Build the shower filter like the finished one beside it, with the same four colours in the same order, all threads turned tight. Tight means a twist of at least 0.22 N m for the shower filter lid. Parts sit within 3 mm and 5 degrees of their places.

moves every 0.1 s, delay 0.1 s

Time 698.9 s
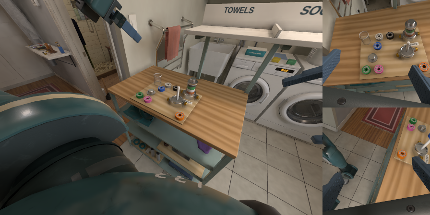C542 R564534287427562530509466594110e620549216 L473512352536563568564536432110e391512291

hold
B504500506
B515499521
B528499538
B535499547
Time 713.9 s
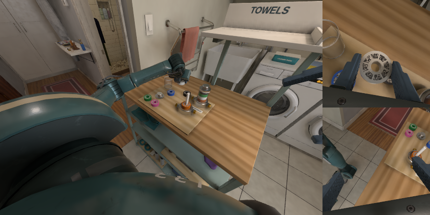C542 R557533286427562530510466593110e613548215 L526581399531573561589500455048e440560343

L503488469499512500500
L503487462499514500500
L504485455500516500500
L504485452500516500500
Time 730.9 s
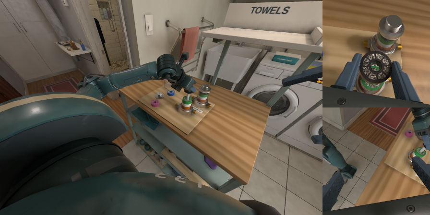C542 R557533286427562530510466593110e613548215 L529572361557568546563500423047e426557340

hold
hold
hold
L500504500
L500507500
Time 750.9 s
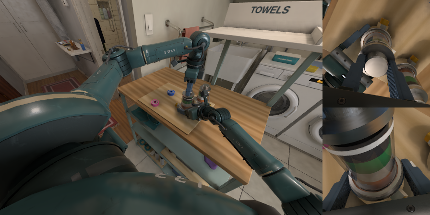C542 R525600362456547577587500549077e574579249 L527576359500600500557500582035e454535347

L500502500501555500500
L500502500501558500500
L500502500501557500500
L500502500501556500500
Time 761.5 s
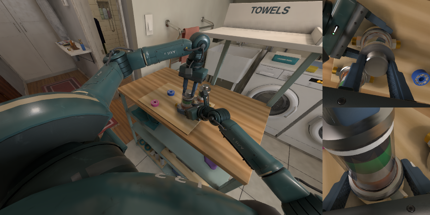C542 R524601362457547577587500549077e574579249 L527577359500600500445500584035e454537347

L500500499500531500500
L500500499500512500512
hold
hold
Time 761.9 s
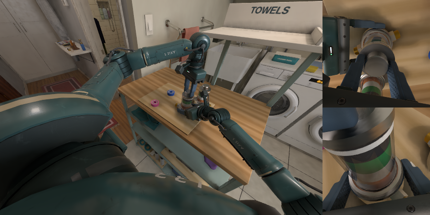C542 R524601362457547577587500549077e574579249 L527577359500600500462500593046e454537347

hold
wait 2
L500499500500491500500e500497500
L500499500500481500500
L500500500500466500500
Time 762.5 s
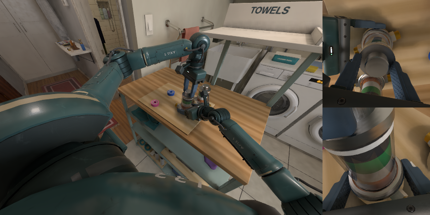C542 R524601362457547577587500549077e574579249 L527577359500600500454500589047e454536347

L499501500500454500500
L500500500500449500500
L500499500500448499500
Re502500499 L500499499500447499500e499497500
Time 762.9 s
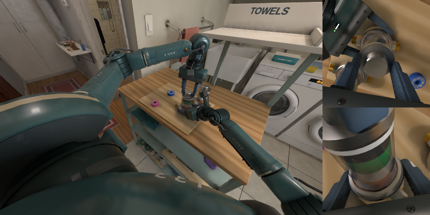C542 R524601362457547577587500549077e574579249 L527577359500600500409500542047e454537347

L500499499500446500500
L500499500499447500500
L500500500499447500500
L499500499500447500500
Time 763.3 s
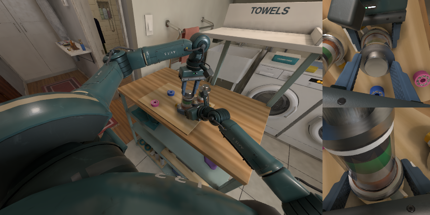C542 R524601362457547577587500549077e574579249 L527577359500600500406500465047e454536347

L500500499500447500500
L500500500500447500500
L500500500500447500500
L500499499500446500500
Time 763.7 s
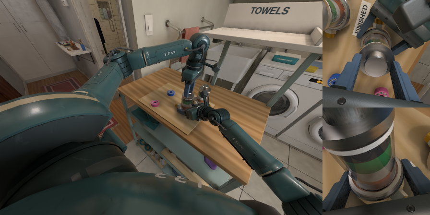C542 R524601362457547577587500549077e574579249 L527577359500600500458500409047e454537347

L500499499500447499500e499497500
L500500500500447500500
L499500500500447500500
L500500499500447500500
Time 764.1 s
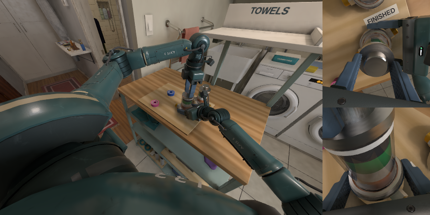C542 R524601362457547577587500549077e574579249 L527577359500600500544500410047e454536347

L500499499500447500500
L500500500500447500500
L500500500500447500500
L500500500500447500500
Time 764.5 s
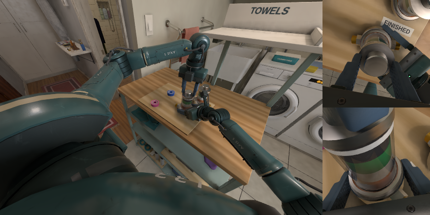C542 R524601362457547577587500549077e574579249 L527577359500600500591500458047e454537347

Re502500499 L500499499500447500500e499497500
L500499499500447500500
L499499500500447500500
L500500500500447500500
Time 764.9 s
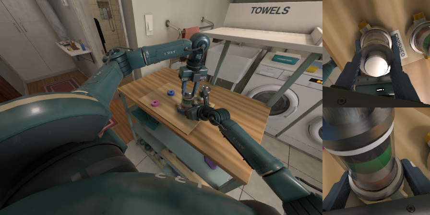C542 R524601362457547577587500549077e575579249 L527577359500600500594500535047e454536347

L500500500500447500500
L500499499500448500500
L500499499500450500500
L500500499500468500500
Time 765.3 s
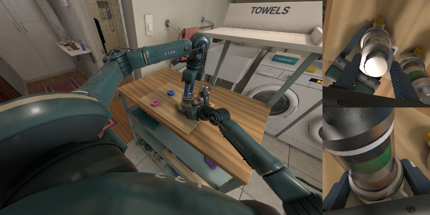C542 R524601362457547577587500549077e575579249 L527577359500600500543500590047e454536347

hold
hold
L500500500500500499460
L500500500500500499460
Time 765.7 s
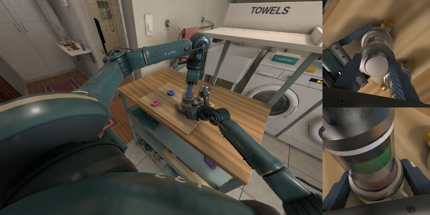C542 R524601362457547577587500549077e575579249 L527577359500600500525500597047e454536347

L499499500500500500460
L499499499500500500464
hold
hold
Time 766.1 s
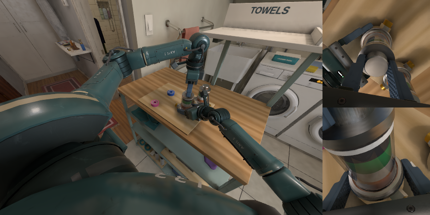C542 R524601362457547577587500549077e575579249 L527577359501600500525500597035e454536347

hold
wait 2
L500500500500508501500
L500501500500519501500
L500501500500534500500
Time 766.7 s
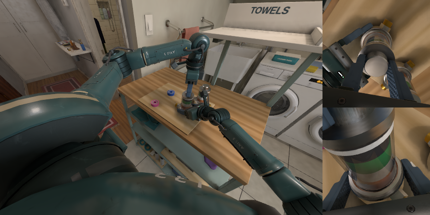C542 R524601362457547577587500549077e575579249 L527577359500600500533500594035e454536347

L499501499500546500500e499498500
Re499504498 L499501499500551500500
L500501500501553500500
L500501500501553501500
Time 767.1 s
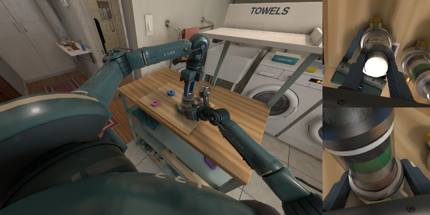C542 R524601362457547577587500549077e574580249 L527577359500600500584500554035e454537347

L500501500501553500500
L500501500500553500500
L500501500500553500500
L500501500500553500500e500498500
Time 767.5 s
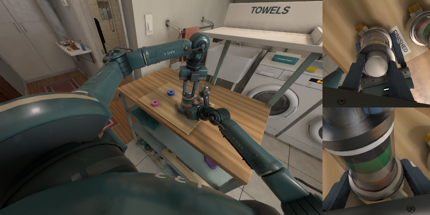C542 R524601362457547577587500549077e574579249 L527577359500600500595500469035e454536347

L500501500500553500500
L500500500501554500500
L500500500501553500500
L500500500500553500500
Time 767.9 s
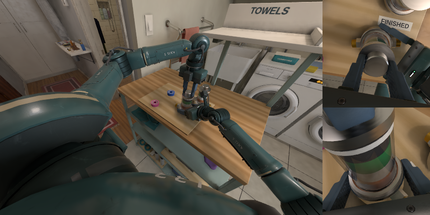C542 R524601362457547577587500549077e574580249 L527577359500600500554500416035e454536347

L500500500500553500500
L500500499501553500500
L500500499501553500500
L500500500500553500500
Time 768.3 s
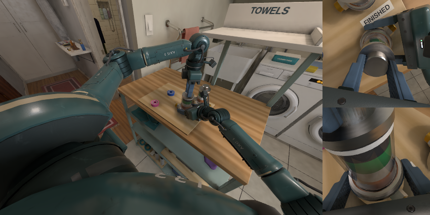C542 R524601362457547577587500549077e574580249 L527577359500600500479500402035e454537347

L500500500500553500500
L500500499500553500500
Re501500501 L501500499501553500500e499497500
L501500499500553500500
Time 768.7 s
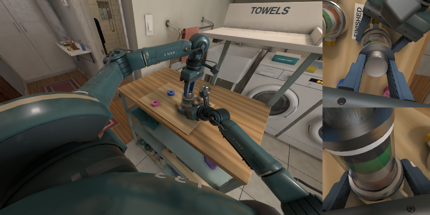C542 R524601362457547577587500549077e574580249 L527577359500600500416500446035e454536347

L500500499500553500500
L500500499500553500500
L500500499500553500500
L500500499500553500500
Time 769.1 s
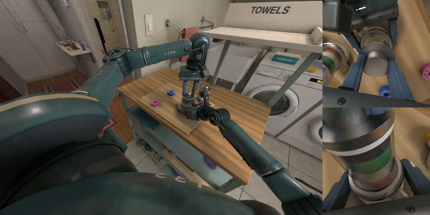C542 R524601362457547577587499549077e574579249 L527577359500600500402499520035e454536347

L500500499500554500500
L500500499500553500500
L500500500500550500500
L500500500500531500500
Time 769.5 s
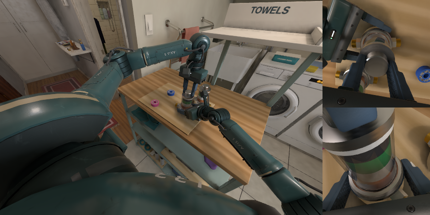C542 R524601362457547577587499549077e574579249 L527577359500600501445499584035e454537347

L500500499500511500512
hold
hold
L500499500
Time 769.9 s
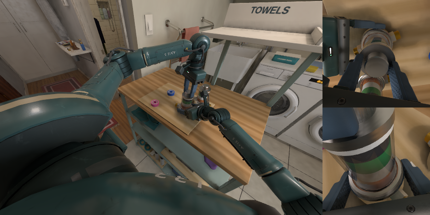C542 R524601362457547577587500549077e574579249 L527577359500600500461499592047e454537347

hold
hold
L500499500500492500500
L500500500500481500500
L500500500500466499500
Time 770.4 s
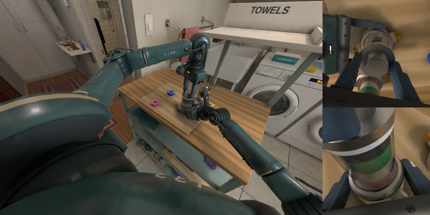C542 R524601362457547577587500549077e574579249 L527577359500600500449499586047e454537347

L500500500500452499500e499497500
L500499500500445500500
L500499499499444500500
L499500499499444500500
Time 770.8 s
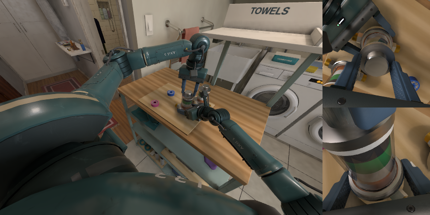C542 R524601362457547577587500549077e574579249 L527578359500600500404500528047e454537347

L499500500500443500500
L500500500500443500500
L500500499500444499500
L500500499500444500500
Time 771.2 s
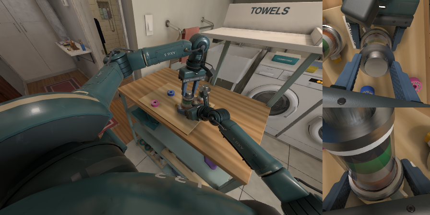C542 R524601362457547577587500549077e574579249 L527578359500600500415500447047e454537347

Re502500499 L500499500500444500500e500497500
L500499500500444500500
L500499500500444500500
L500500499500443500500
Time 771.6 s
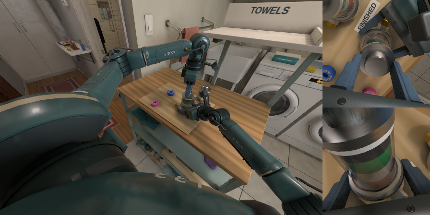C542 R524601362457547577587500549077e574579249 L527577359500600500481500402047e454536347

L500500499500447500500
L500500499500466500500
hold
hold
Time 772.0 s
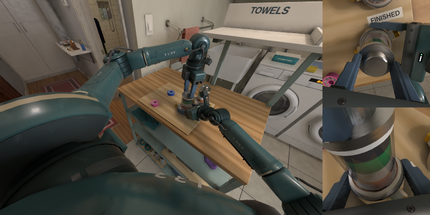C542 R524601362457547577587500549077e574579249 L527577359500600500532500405047e454537347

L500499500500500500460
L500499500500500500460
L500500500500500499460
L500500499500500499463
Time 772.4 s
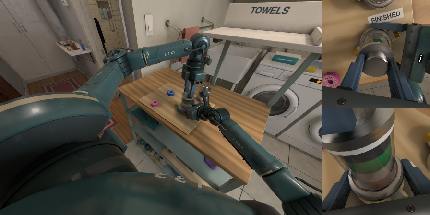C542 R524601362457547577587500549077e574579249 L527577359500600500532500405035e454536347

L500500499500500500500
hold
hold
hold
L499500499500509500500
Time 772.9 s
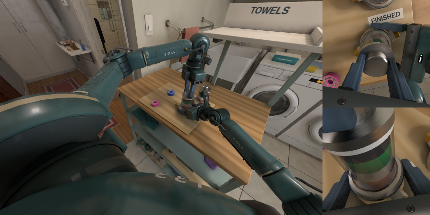C542 R524601362457547577587500549077e574579249 L527577359500600500532500405035e454536347

L499500499500519500500
L500500500500534500500
L500501500500548501500
L500500500500554501500
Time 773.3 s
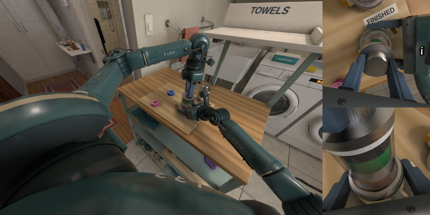C542 R524601362457547577587500549077e574579249 L527577359500600500495500400035e454537347

L500500499501555500500e499497500
L499500500500556500500
L500500500500556500500
L500500500500555500500
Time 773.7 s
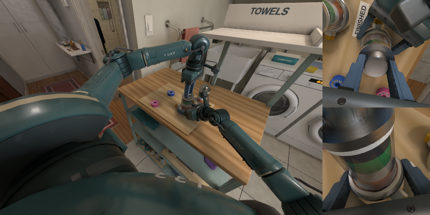C542 R524602362457547577587500549077e574579249 L527578359500600500423500436035e454537347

L500500499501555500500
L500500499501556500500
L500500500500557500500
L500500500500556500500
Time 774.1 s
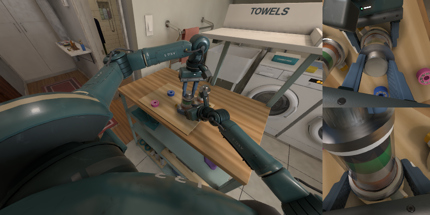C542 R524602362457547577587500549077e574579249 L527578359500600500401500512035e454537347

L500500500500552500500
L500500500500534500500
hold
hold
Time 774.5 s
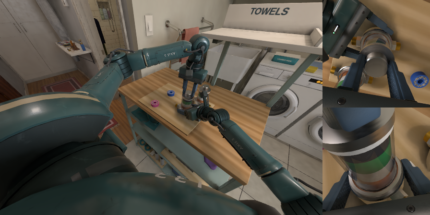C542 R525602362457547577588500548077e574579249 L527578359500600500424500565035e454537347

hold
R500498499501499500519 L500500499500501500517
hold
hold
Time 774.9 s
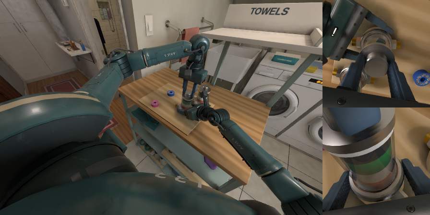C542 R524600362457547577587500549088e574579249 L527578359500600500425500566046e454537347

hold
hold
hold
R502499496 L500495500
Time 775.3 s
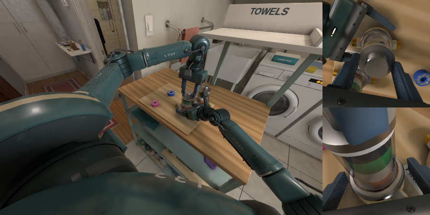C542 R525601362457547577587500549096e574579249 L527578359500600500425500566052e454538347

R505495490 L499487500
R510489483 L499481499
R513483476 L497480499
R516479472 L494481498
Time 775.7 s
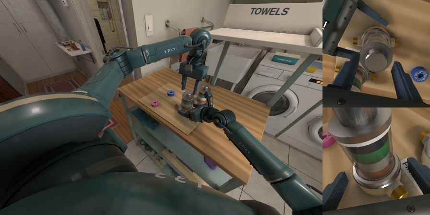C542 R528597355457547577587499549096e581580243 L526571359500600500425500566052e455535347

R516476472 L491483497e492489499
R515474473500500500514 L488485496500500500540e487488498
R515471473 L485487495500500500540e484489498
R515470473 L481488493500500500540e481490498
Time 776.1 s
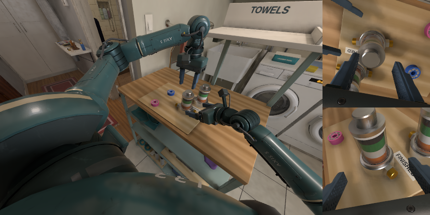C542 R535585343457547577587499549108e591578235 L521564357500600500425500566063e450529347

R514471475 L475488491500500500540e476491497
R511478480 L469488489500500500538e471493495
R508483486 L465487488
R504490492 L469487489
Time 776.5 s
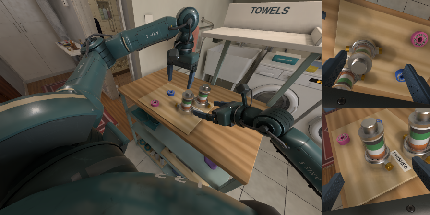C542 R540575334457547577587499549110e598575229 L509559353500600500425500566099e437527345

R501496497 L477491492
L486495496
R501500500 L495498498
hold
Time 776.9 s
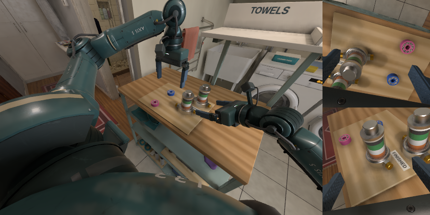C542 R541574333457547577587499549110e598574228 L502556350500600500425500566110e432527343

hold
L500500500
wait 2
R500501500
hold
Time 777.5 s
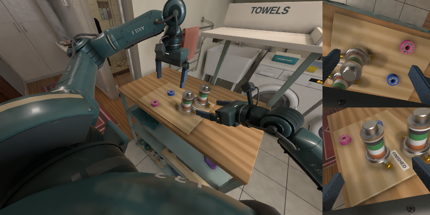C542 R541574333457547577587499549110e598574228 L502556350500600500425500566110e432527343

hold
hold
hold
hold
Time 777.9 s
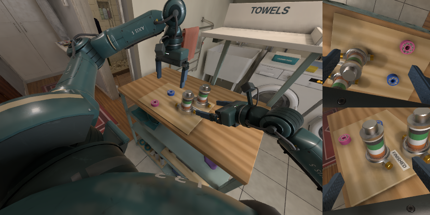C542 R541574333457547577587499549110e598574228 L502556350500600500425500566110e432527343

hold
hold
hold
hold
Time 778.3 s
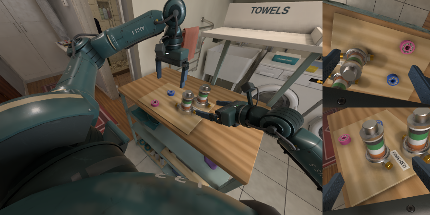C542 R541574333457547577587499549110e598574228 L502556350500600500425500566110e432527343

done
